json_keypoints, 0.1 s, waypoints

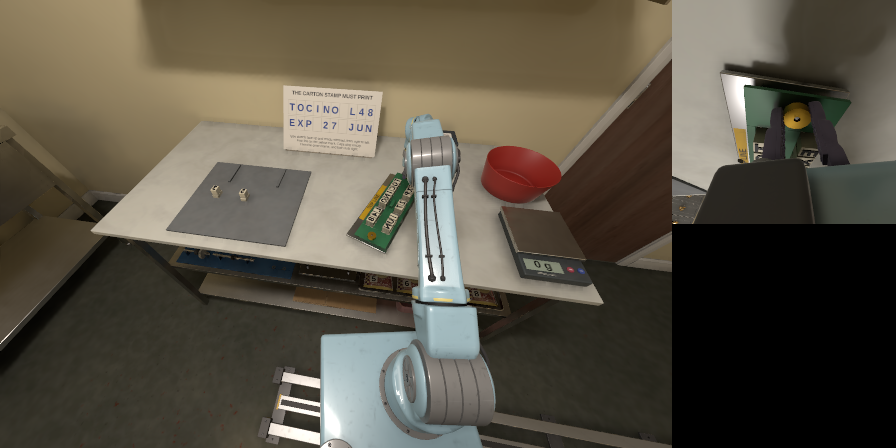R 738 -117 844, 1 0 -100, -20 -98 -1, 26. Base. Camera 17 182 1450, 63 -2 -78, -4 -100 0
{"arm": {"points": [737.2, -117.4, 964.2, 742.9, -94.6, 844.3, 733.8, -139.2, 844.0]}, "base": [0.0, 0.0, 0.000]}

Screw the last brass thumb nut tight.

{"arm": {"points": [739.2, -118.8, 962.2, 749.7, -99.1, 842.3, 729.5, -137.8, 842.1]}, "base": [0.1, 0.6, 0.000]}
